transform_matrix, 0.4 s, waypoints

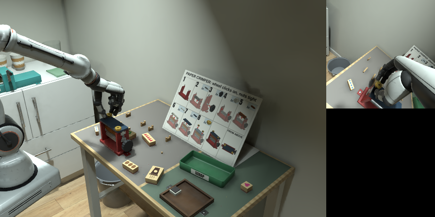R 499 -75 138, -1 0 -100, 99 -14 0, 28, tips 18 42 176, 33 91 178, 8 91 178, -14 58 83, -31 57 76. Base. Camera -410 -984 831, 73 50 -47, 56 -83 0
matrix: 0.141 0.990 -0.005 0.499 0.990 -0.141 -0.003 -0.075 -0.004 -0.005 -1.000 0.138; gripper: 0.028; thumb: 0.018 0.042 0.176; index: 0.033 0.091 0.178; middle: 0.008 0.091 0.178; ring: -0.014 0.058 0.083; little: -0.031 0.057 0.076
base: 0.000 0.000 0.000

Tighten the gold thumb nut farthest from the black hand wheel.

matrix: 0.141 0.990 0.006 0.498 0.990 -0.141 -0.005 -0.076 -0.005 0.007 -1.000 0.141; gripper: 0.030; thumb: 0.024 0.040 0.177; middle: 0.008 0.092 0.178; ring: -0.014 0.057 0.093; little: -0.030 0.056 0.082
